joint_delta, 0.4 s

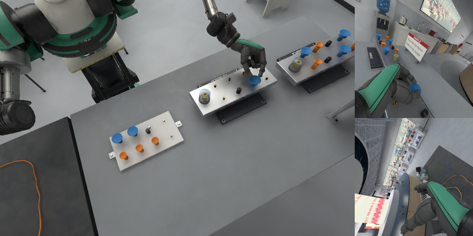R joints 79 18 13 126 -33 -106 96, 424 -485 493, 95 -30 10, -26 -91 -32, 96, tips 15 -12 123, 21 106 124, 4 106 125, -13 107 122, -28 104 102. L joints 78 91 -75 112 24 -41 144, 607 449 116, 79 -34 -51, -40 -92 -1, 9, tips 15 -30 124, 16 -62 126, 7 -44 74, -10 -40 66, -22 -39 59. Torso joints 186. Base. Camera 850 22 665, -41 17 -90, 53 85 -8

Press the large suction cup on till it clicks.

L497488499491491498506491t500494500i501510500m500500500r500500500l500500500 B500500500
